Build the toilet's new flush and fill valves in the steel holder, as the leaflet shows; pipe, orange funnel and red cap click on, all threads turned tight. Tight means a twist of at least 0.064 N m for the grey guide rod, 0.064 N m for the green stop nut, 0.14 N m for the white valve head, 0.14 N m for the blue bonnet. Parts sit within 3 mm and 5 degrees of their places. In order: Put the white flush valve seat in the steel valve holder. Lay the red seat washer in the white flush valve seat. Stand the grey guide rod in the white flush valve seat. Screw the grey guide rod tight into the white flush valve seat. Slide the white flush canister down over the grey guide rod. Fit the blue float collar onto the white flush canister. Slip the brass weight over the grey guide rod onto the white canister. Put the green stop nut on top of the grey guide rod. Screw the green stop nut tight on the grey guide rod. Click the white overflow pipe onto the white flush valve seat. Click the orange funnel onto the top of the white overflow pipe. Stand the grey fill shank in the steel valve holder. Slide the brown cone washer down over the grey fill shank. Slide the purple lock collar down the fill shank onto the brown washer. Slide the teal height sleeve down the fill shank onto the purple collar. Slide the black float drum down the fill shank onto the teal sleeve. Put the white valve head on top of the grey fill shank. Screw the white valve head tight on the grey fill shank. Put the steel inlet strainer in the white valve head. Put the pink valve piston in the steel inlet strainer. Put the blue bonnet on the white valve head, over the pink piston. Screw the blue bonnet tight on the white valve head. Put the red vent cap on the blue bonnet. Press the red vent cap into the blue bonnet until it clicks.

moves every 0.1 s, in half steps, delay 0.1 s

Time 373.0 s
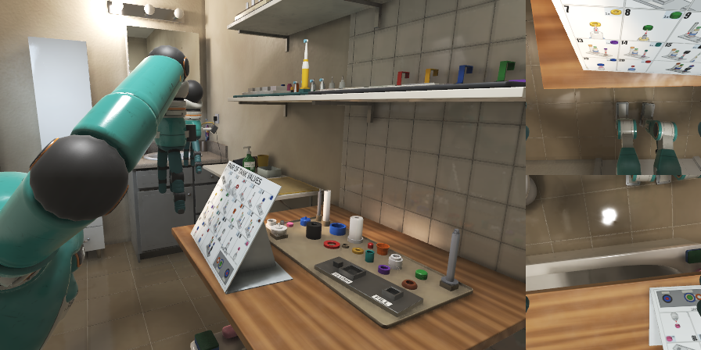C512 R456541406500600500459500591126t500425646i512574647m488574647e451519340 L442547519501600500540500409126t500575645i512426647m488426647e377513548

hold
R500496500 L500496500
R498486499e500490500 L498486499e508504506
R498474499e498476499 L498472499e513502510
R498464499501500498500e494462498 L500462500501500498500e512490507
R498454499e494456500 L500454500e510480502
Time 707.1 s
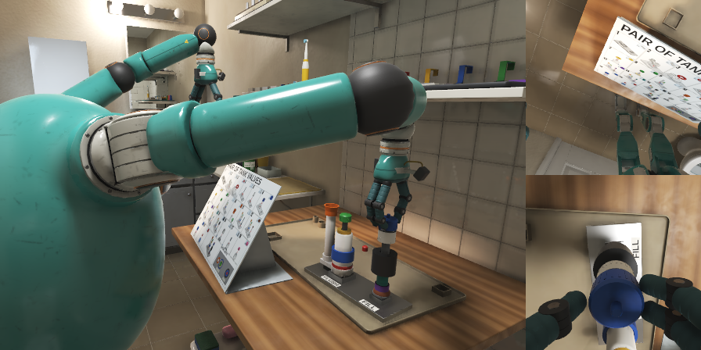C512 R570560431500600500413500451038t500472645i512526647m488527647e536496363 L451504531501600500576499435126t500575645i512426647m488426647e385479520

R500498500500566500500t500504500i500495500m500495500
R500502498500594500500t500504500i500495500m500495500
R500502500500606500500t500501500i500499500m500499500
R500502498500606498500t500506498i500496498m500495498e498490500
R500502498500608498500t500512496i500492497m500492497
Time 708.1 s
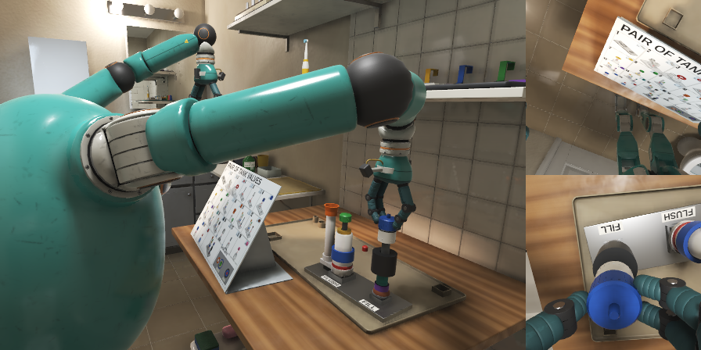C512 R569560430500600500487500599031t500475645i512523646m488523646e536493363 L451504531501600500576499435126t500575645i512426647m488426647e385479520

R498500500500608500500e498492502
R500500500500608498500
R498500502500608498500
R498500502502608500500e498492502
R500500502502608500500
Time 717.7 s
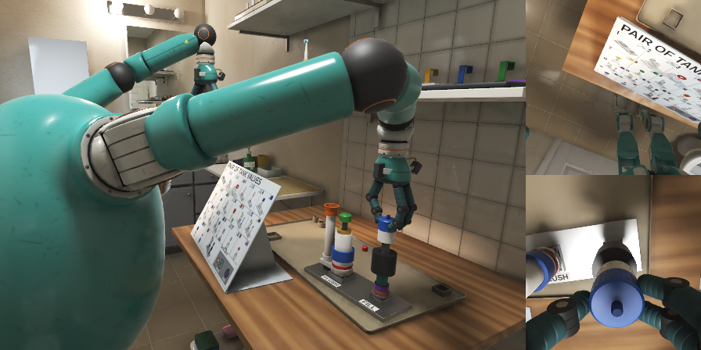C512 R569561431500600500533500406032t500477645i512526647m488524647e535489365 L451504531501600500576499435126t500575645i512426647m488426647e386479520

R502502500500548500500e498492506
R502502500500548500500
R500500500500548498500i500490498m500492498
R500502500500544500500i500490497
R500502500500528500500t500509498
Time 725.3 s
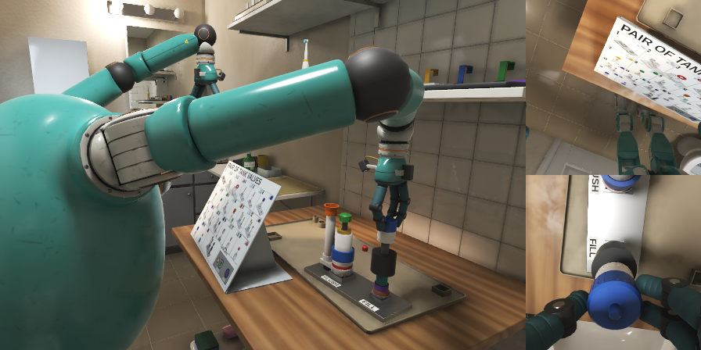C512 R569561431500600500581500558034t500474646i512524647m488525647e535492364 L451504531501600500576499435126t500575645i512426647m488426647e385479520

R500500502500546500500t500510497i500495498m500493498
R500502502500546500500t500515495i500492497m500491497
R500500502500546500500i500491498m500491497
R500500500500546500500t500513496i500490498m500490497e498492502
R500500500500544500500
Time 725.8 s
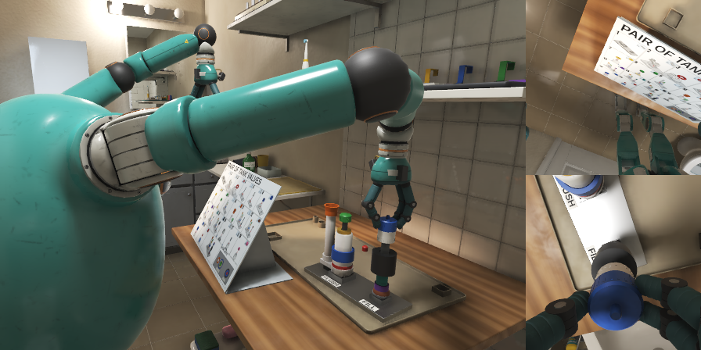C512 R569561431500600500598500518031t500476645i512524646m488524646e535491364 L451504531501600500576499435126t500575645i512426647m488426647e386479520

R500500500500546500500
R500500500500546500500
R500500500500546500500
R500500502500546500500
R500500502500546498500
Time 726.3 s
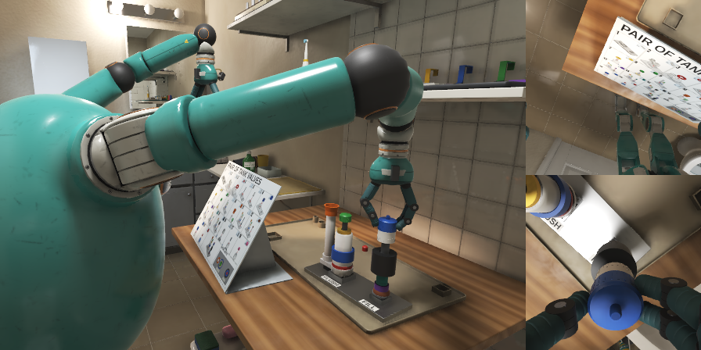C512 R569561431500600500596500470031t500476645i512524646m488524646e535491365 L451504531501600500576499435126t500575645i512426647m488426647e386479520

R500500502500544498500e498494502
R500500500500546500500
R500500500500546500500
R500500500500542500500
R500500500500526500500
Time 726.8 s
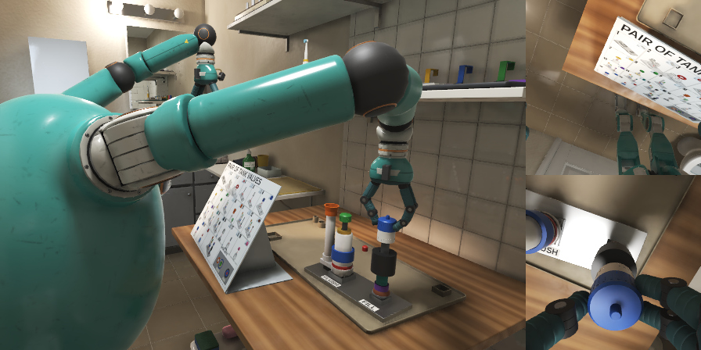C512 R569561431500600500578500437031t500476645i512524646m488524646e535490365 L451504531501600500576499435126t500575645i512426647m488426647e386479520

hold
hold
R500500500500518500500
R500500500500538500500e498492504
R500500500500544500500
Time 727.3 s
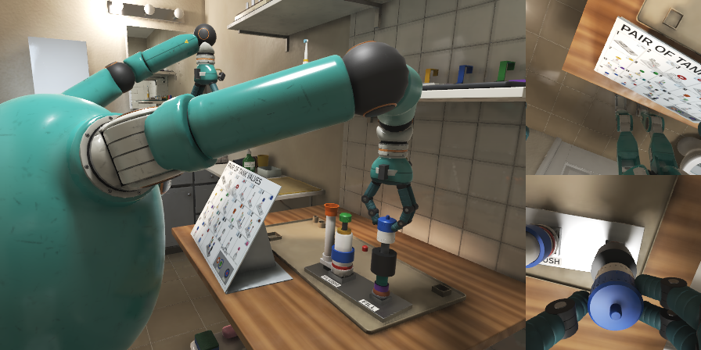C512 R569561431500600500565500424031t500476645i512524646m488524646e535490366 L451504531501600500576499435126t500575645i512426647m488426647e385479520

R500500500502544500500
R500500500502546500500
R500500500500546500500
R500500500500544500500
R500500500500544500500
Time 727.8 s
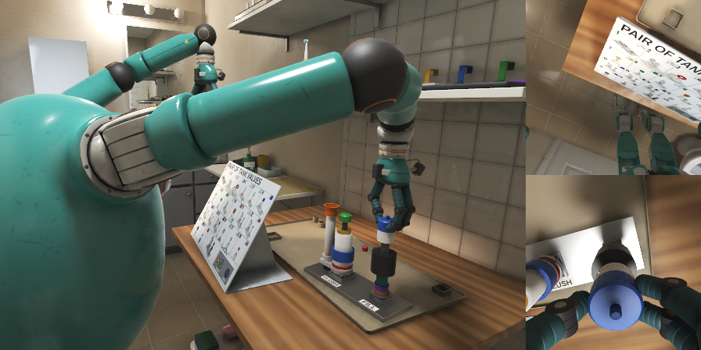C512 R569561431500600500524500403031t500476645i512524646m488524646e534489366 L451504531501600500576499435126t500575645i512426647m488426647e385479520

R500502500500546500500
R500502500500544500500e498492504
R500500500500496500500
hold
hold
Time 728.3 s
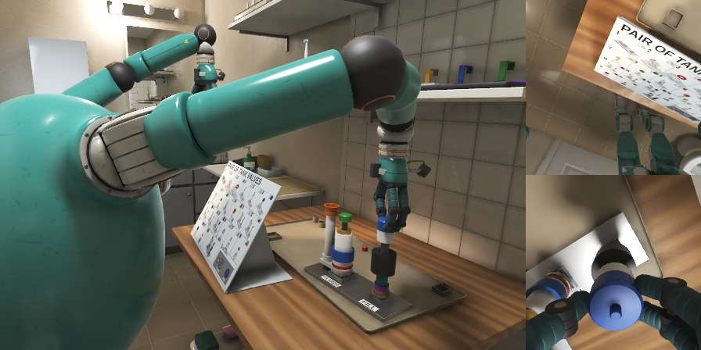C512 R569561431500600500513500401031t500476645i512524646m488524646e534488366 L451504531501600500576499435126t500575645i512426647m488426647e385479520

hold
hold
R500500500500510500500
R500500500500520500500
R500500500500522500500
R500500500500520500500
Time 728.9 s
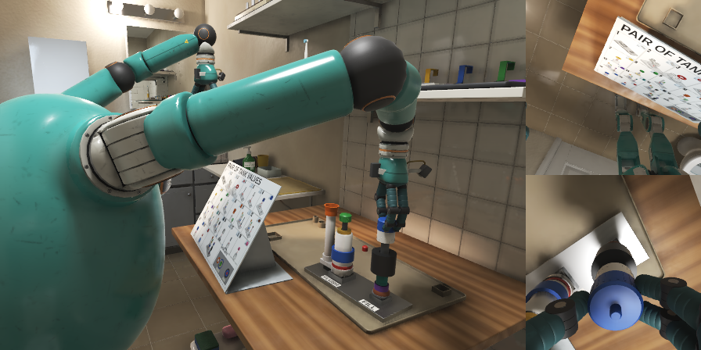C512 R569561431500600500501500400031t500476645i512524646m488524646e534488366 L451504531501600500576499435126t500575645i512426647m488426647e385479520

R500500500500514500500
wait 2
Rt500509498i500493498m500492498
R500498500t500503499i500497499m500497499
Rt500499500i500501500m500501500
R500496500t500498500i500502500m500502500
R500492500t500497500i500504500m500503500
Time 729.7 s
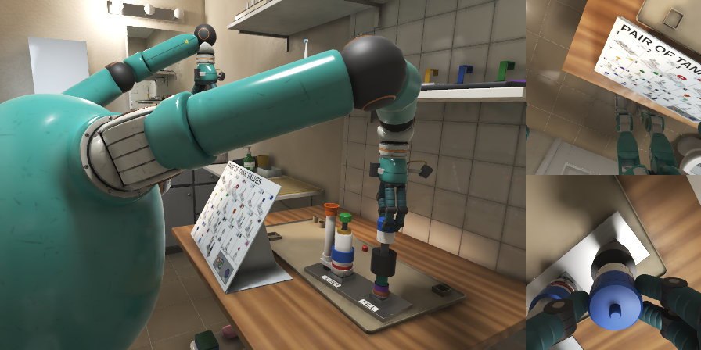C512 R569561431500600500496500400035t500473645i512525647m488526647e534488366 L452504531501600500576499435126t500575645i512426647m488426647e385479520

R500486500t500496500i500504500m500504500
R500474500t500494500i500507500m500506500
R498464498t500495500
R493462487500492500500
R484468475500480502500t500498500m500502500
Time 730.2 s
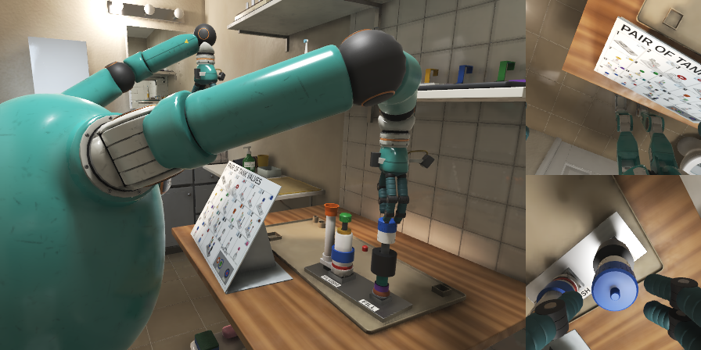C512 R568553429500600500500500400049t500467645i512533647m488532647e533486364 L451504531501600500576499435126t500575645i512426647m488426647e385479520

R475476458500464502500
R468484444500450502500
R464494437500442502500
R462500437500442504500
R464502441498448504500
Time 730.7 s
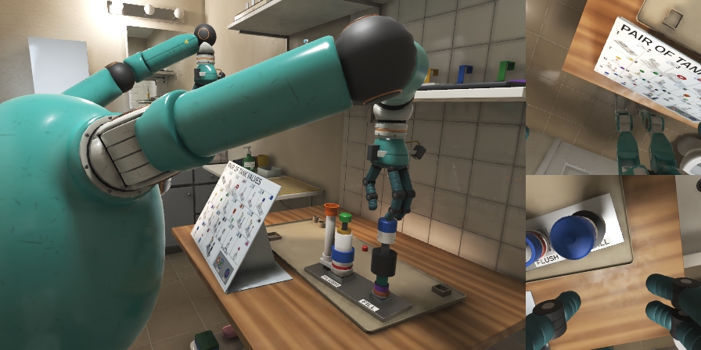C512 R560550415499600500542500409050t500466645i512533647m488533647e529487347 L451504531501600500576499435126t500575645i512426647m488426647e385479520

R469500450498458502500
R482500469498474502500
hold
hold
hold
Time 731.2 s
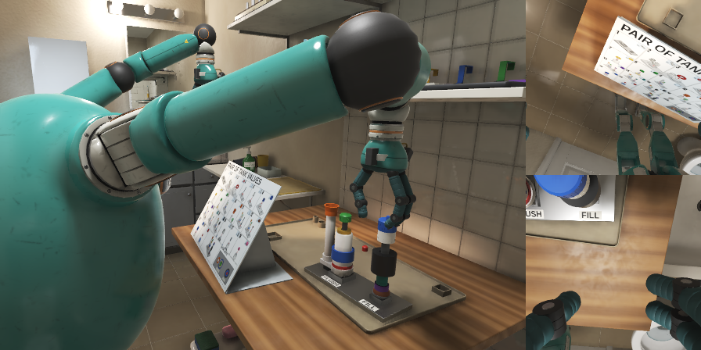C512 R556550408498600498560500420050t500466645i512533647m488533647e527488340 L451504531501600500576499435126t500575645i512426647m488426647e385479520

hold
B502504505
B505512513
B509520521
B511526528
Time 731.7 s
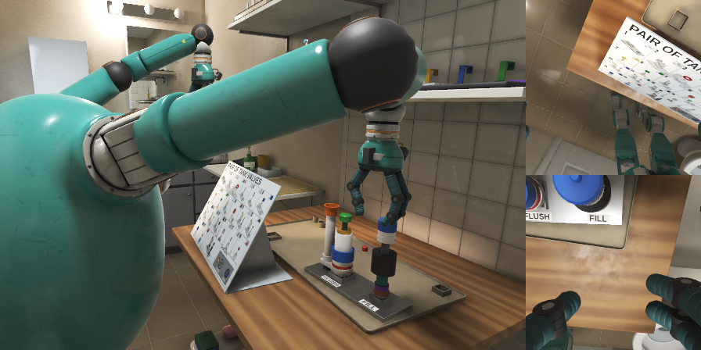C512 R553550420498600498564500423050t500466645i512533647m488533647e527488349 L443504539501600500579500439126t500575645i512426647m488426647e379479524

B513530532
B513531533
B512529531
B510525527
B508519521
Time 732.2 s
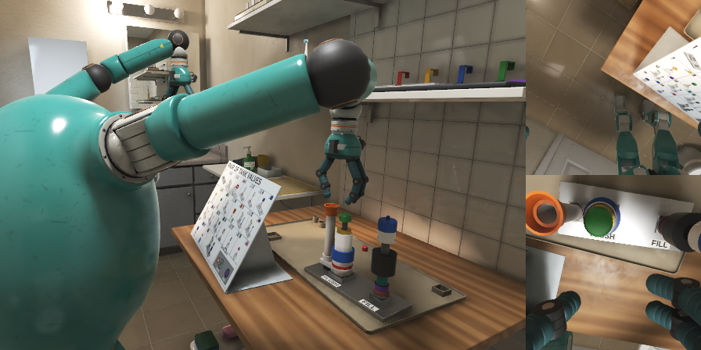C512 R541550452498600497572500431050t500466645i512533647m488533647e525488378 L419504557501600500586499448126t500575645i512426647m488426647e357479535

B505511512
R503502497502500500500 B503505505
R503502495 B506506509
B512513519
B519522529
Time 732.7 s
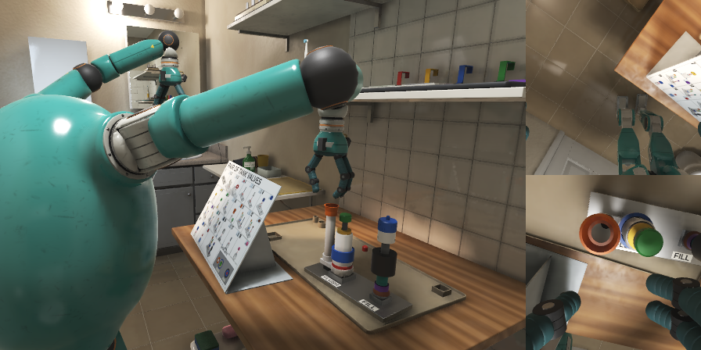C512 R538550465498600499576501435050t500466645i512533647m488533647e524488390 L410503563501600501588500453126t500575645i512426647m488426647e349479539

B524529536
B526530538
B524528535
B519522528
B513514519
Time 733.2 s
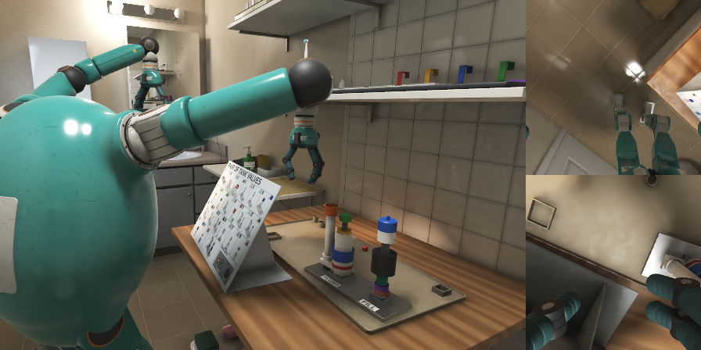C512 R524550502498600498583500445050t500466645i512533647m488533647e521488426 L385504584501600500594499465126t500575645i512426647m488426647e328479550

hold
hold
hold
hold
hold
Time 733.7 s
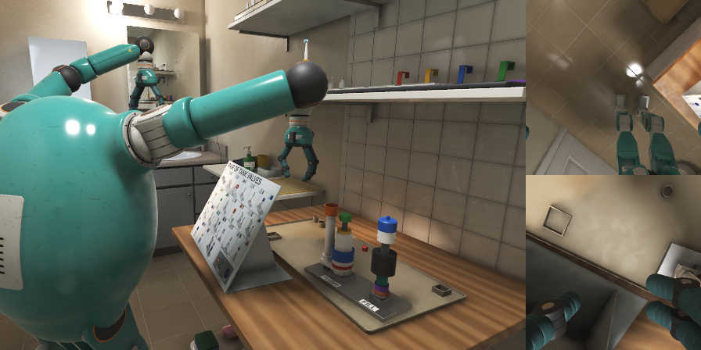C512 R524550502498600498584500445050t500466645i512533647m488533647e520488429 L385503583501600501594500465126t500575645i512426647m488426647e326479550

hold
hold
hold
R522520499500484500500t500504500i500496500m500496500
R546542500497466501500t500511500i500489500m500489500
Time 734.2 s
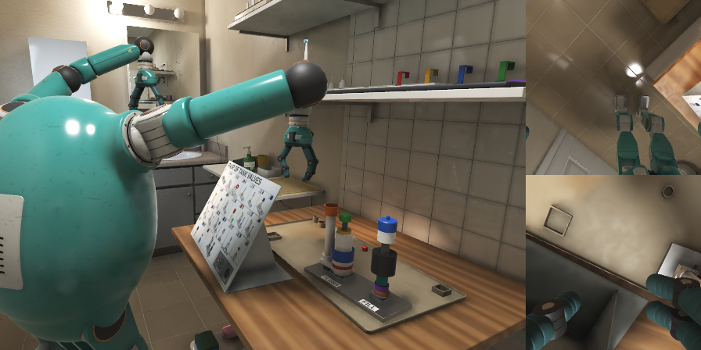C512 R526552503499600498586500449049t500467645i512532647m488532647e520488429 L384504583501600500594499465126t500575645i512426647m488426647e326479550

R562558503497452501500t500504500i500497500m500497500
R571562503497440501500t500502500i500498500m500498500
R572562501497434501500t500501500i500499500m500499500 L500500500
R570562500497432501500t500507499i500494499m500494499
R565562500498432499500t500503500i500497500m500497500
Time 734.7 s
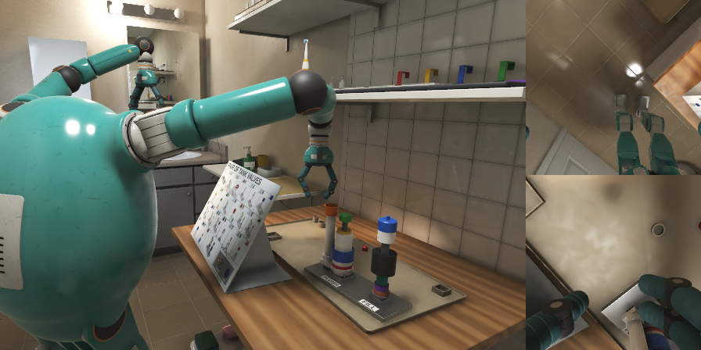C512 R545569504499600494600501503034t500474645i512526647m488525646e522493437 L384504584501600500594499465126t500575645i512426647m488426647e326479551

R565560502498434499500t500503499i500497499m500498499
R566558503498434499500t500507498i500494499m500494499e503522538
R567558501498432499500t500501500i500499500m500499500
R567560501497432497500t500505499i500496499m500496499
R567562501497432497500t500497502i500501501m500501501
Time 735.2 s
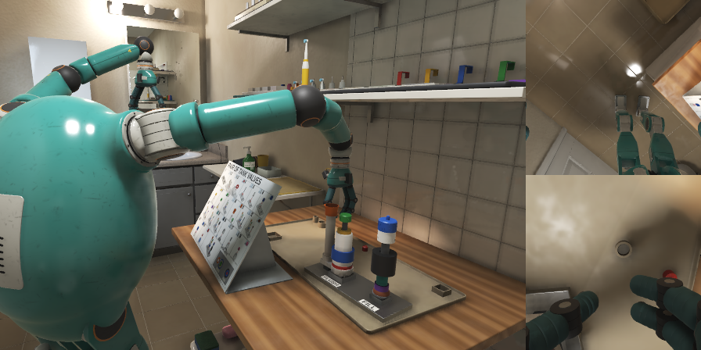C512 R563585504504600493579501561024t500480644i512521646m488521646e523501448 L384504584501600500594499465126t500575645i512426647m488426647e326479550

R571562503499432497500t500497501
R572562501499436497500i500502501
R565558500499444497500
R554548502499456497500
R530526500501476498500
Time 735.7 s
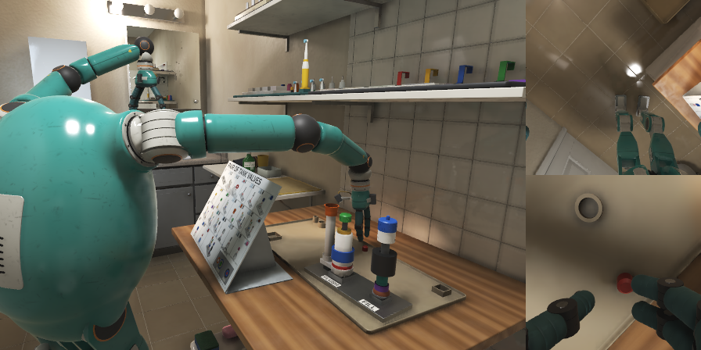C512 R581602505509600496536500593028t500477645i512522647m488522647e522519460 L384504584501600500594499465126t500575645i512426647m488426647e326479550

R511508500
hold
hold
R499512502
R498524504
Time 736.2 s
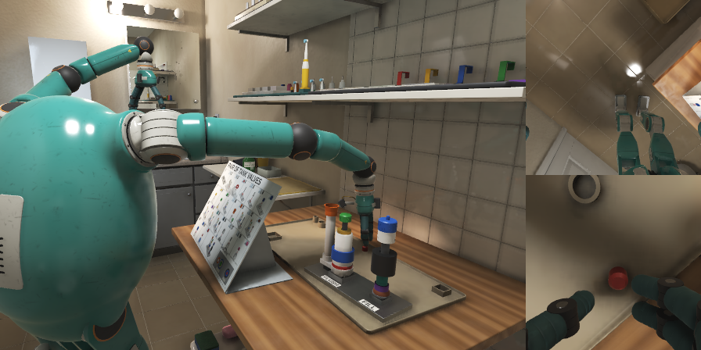C512 R582605505510599497533500594028t500477645i512522647m488522647e522522462 L384504584501600500594499465126t500575645i512426647m488426647e326479550

R497530503
R499526502
R499516502
hold
R500500500
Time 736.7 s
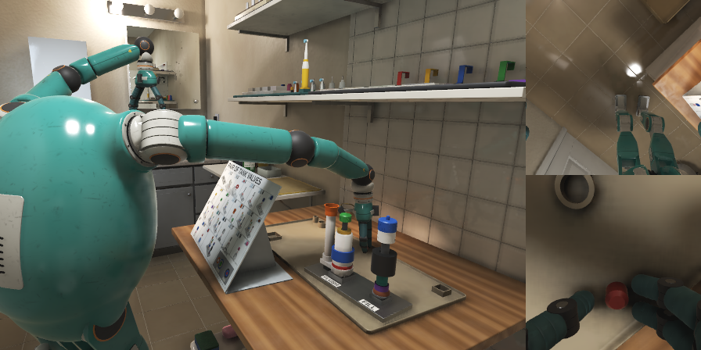C512 R582609506510599497533500594028t500477645i512522647m488522647e521526463 L384504584501600500594499465126t500575645i512426647m488426647e326479550

hold
Rt500504500i500496500m500496500
Ri500495500m500495500
Rt500504500i500495500m500495500
Rt500504500i500495500m500495500
Rt500504500i500495500m500495500
Rt500504500i500495500m500495500
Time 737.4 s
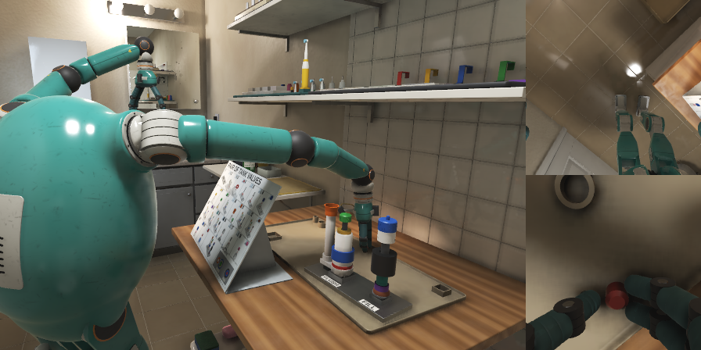C512 R582609506510599497533500594014t500484645i512514647m488514647e521526463 L384504584501600500594499465126t500575645i512426647m488426647e326479550

Rt500504500i500495500m500495500
Rt500504500i500495500m500495500
Rt500499500i500499500m500497500
Rt500503499i500497499m500498499
Rt500507497i500495497m500496497
Rm500496498
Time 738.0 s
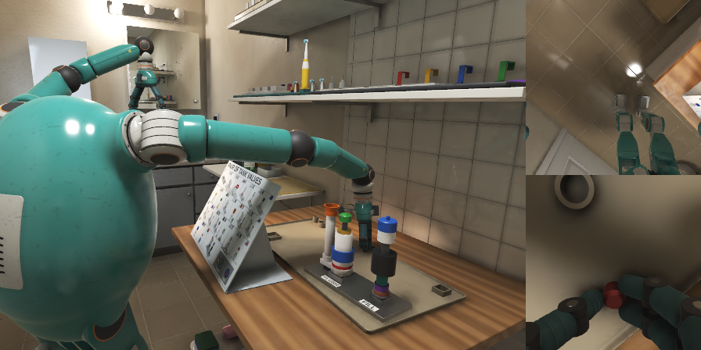C512 R582609506510599497533500594010t500484646i512512647m488511647e521526463 L384504584501600500594499465126t500575645i512426647m488426647e326479550

Rt500507497i500495498
R500496500m500496499
R501490498t500507498
R499480488i500494498m500495498
R498468475e516452463
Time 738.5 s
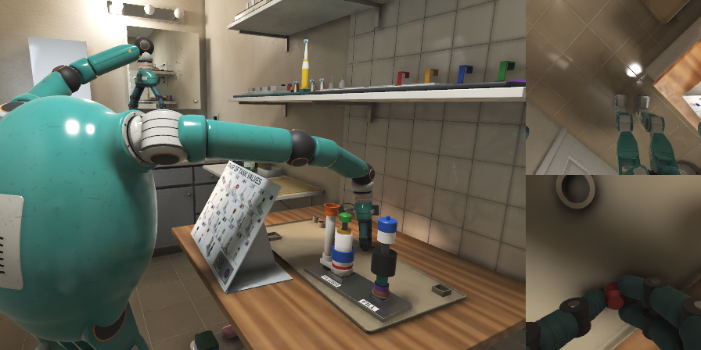C512 R582607505510599497533500594008t500486645i512512647m488511647e522523461 L384504584501600500594499465126t500575645i512426647m488426647e326479550

R493458456m500494498
R489450441t500507497
R486438433500500500500
R482434431498500499500
R482432433
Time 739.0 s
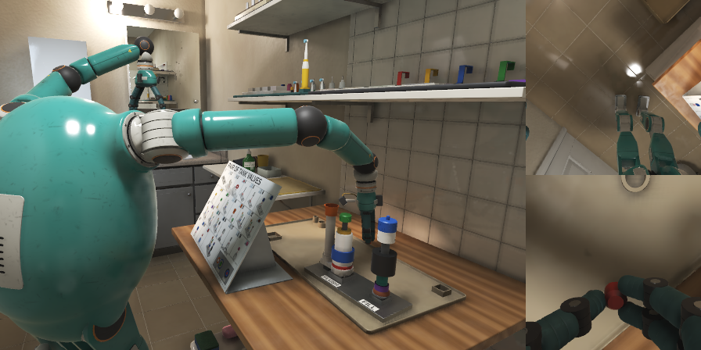C512 R579592489511599497533500594008t500486645i512512647m488511647e525505440 L384504584501600500594499465126t500575645i512426647m488426647e326479551

R481430435498500499500
R481430435
R481430435498500499500
R481430435499500497500
R482432433499500497500
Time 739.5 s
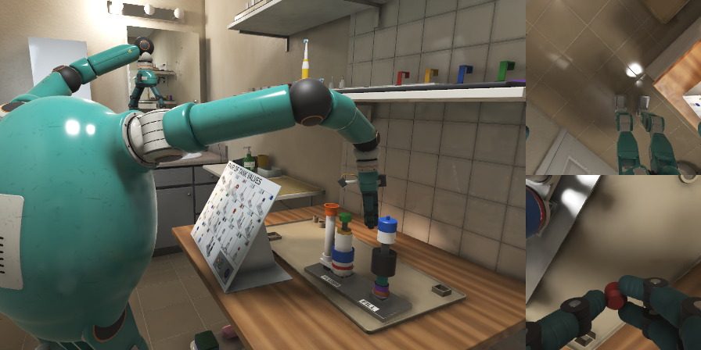C512 R574574472513599496533500594008t500486645i512512647m488511647e520495417 L384504584501600500594499465126t500575645i512426647m488426647e326479551

R480432430
R481436428498500499500
R480440426497500497500e464496427
R482446422e462502428
R485456415499500497500e457502433
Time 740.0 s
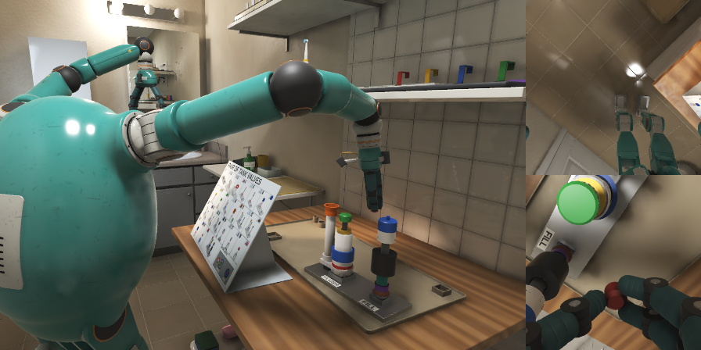C512 R569556452516599495533500594008t500486645i512512647m488511647e510492396 L384504584501600500594499465126t500575645i512426647m488426647e326479550

R487470411e455500439
R491486417498500499500e459502449
R496498430
R498504460
hold
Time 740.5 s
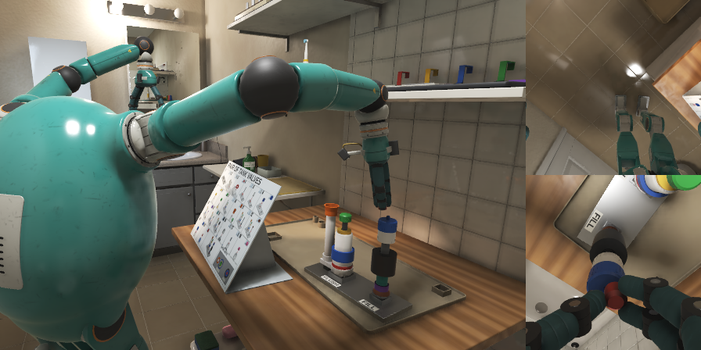C512 R567551430517598494533500594008t500486645i512512647m488511647e500492383 L384504583501600500594499465126t500575645i512426647m488426647e326479551

hold
hold
R507502499503500503500
R512504497508500508500
R514508498510500511500
